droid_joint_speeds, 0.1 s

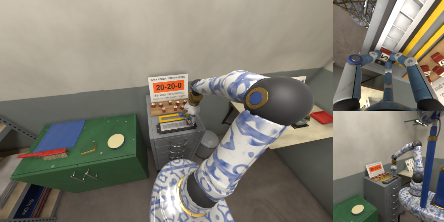R joints 66 18 61 118 -19 53 6, 425 -83 42, 2 1 -100, 100 -2 2, 16, tips 0 -27 147, 9 5 148, -9 5 148. Torso joints 591. Base. Head -10 48. Camera 18 137 604, 66 -12 -74, -18 -98 0

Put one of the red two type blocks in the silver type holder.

[-0.06, 0.06, -0.04, 0.00, -0.06, 0.00, 0.05, 0.99, 0.000, 0.000, 0.000, 0.000, 0.000, 0.000, 0.000, 0.000, 0.000, 0.000, 0.000, 0.000, 0.00, 0.00, 0.00]
